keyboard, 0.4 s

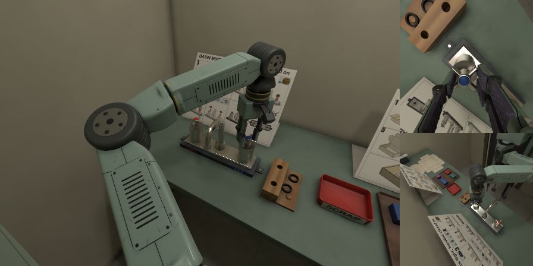R 154 395 454, 0 100 0, -97 0 -23, 36. Base. Head 31 40. Camera 522, 0 64 77, 100 0 0

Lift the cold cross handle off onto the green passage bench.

> d1 r13 x15
